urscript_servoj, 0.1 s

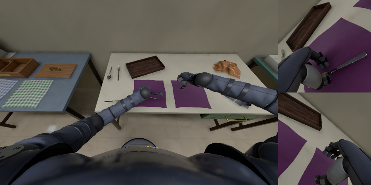R joints 63 68 -85 114 33 -52 66, 534 -297 994, 9 0 -100, 100 0 9, 60, tips 15 9 124, 21 85 126, 4 84 125, -12 85 122, -27 84 111. L joints 29 3 -59 84 -3 -75 55, 512 -60 868, 0 0 -100, -100 10 0, 22, tips 15 -28 124, 24 -65 125, 7 -65 125, -10 -40 66, -22 -39 59. Torso joints 825. Base. Head 0 57. Camera 120 0 1523, 54 0 -84, 0 -100 0
servoj([1.0964, 1.1792, -1.4865, 1.9914, 0.5695, -0.9103, 1.1571]) # right
rq_move(95) # right
set_thumb([0.015, 0.009, 0.124]) # right
set_index([0.021, 0.085, 0.126]) # right
set_middle([0.004, 0.084, 0.125]) # right
set_ring([-0.012, 0.085, 0.122]) # right
set_little([-0.027, 0.084, 0.111]) # right
servoj([0.5091, 0.0535, -1.0287, 1.4727, -0.0573, -1.3045, 0.9636]) # left
rq_move(196) # left
set_thumb([0.015, -0.028, 0.124]) # left
set_index([0.024, -0.065, 0.125]) # left
set_middle([0.007, -0.065, 0.125]) # left
set_ring([-0.010, -0.040, 0.066]) # left
set_little([-0.022, -0.039, 0.059]) # left
set_torso([0.825])
set_base([0.000, 0.000, 0.0000])
set_head([-0.0004, 1.0006])

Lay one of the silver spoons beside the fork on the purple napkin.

set_thumb([0.015, 0.010, 0.124]) # right
set_little([-0.028, 0.087, 0.109]) # right
servoj([0.5146, 0.0614, -1.0185, 1.5154, -0.0456, -1.3444, 0.9499]) # left
rq_move(195) # left
set_index([0.024, -0.064, 0.125]) # left
set_little([-0.021, -0.039, 0.059]) # left
set_base([0.000, 0.000, -0.0005])
